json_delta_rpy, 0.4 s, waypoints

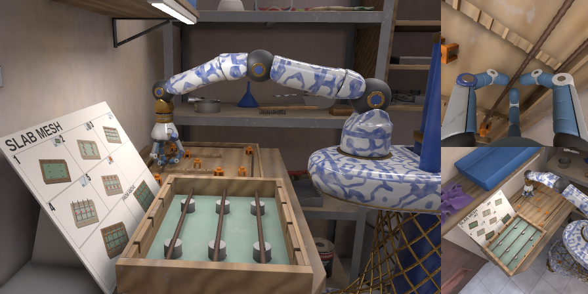R 696 -86 16, 0 0 -100, 100 -1 0, 21, tips 0 -18 133, 16 9 133, -16 9 133. Base. Camera 448 1049 390, 5 -96 -26, -100 -5 1

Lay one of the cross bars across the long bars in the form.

{"arm": {"position": {"x": 0.0, "y": -0.1, "z": 0.1}, "grip": 0.07, "thumb": {"thumb_x": 0.0, "thumb_y": 4.1, "thumb_z": 0.1}, "index": {"index_x": -5.3, "index_y": -3.2, "index_z": 0.1}, "middle": {"middle_x": 5.8, "middle_y": -2.7, "middle_z": 0.1}}}
